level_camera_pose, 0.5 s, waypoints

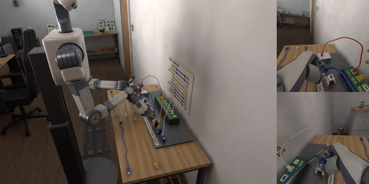R 75 727 1021, 69 71 16, 22 0 -97, 4, tips 14 33 124, 16 60 126, 7 45 63, -10 43 56, -22 42 51. L -19 716 1318, 69 71 16, 22 0 -98, 4, tips 8 -32 124, 17 -58 125, 6 -45 62, -10 -43 56, -22 -42 51. Base. Camera 850, -2 48 88, 100 4 0
R519682505569571516522500403004t500500500i500500500m500500500r500500500l500500500 L495679580569571516522500402004t500500500i500500500m500500500r500500500l500500500 B500500500

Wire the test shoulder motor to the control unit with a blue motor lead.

R522685506569571515517504402000t502513496i502489496 L495679580569571516522500402000t504490497i501510497l501501501
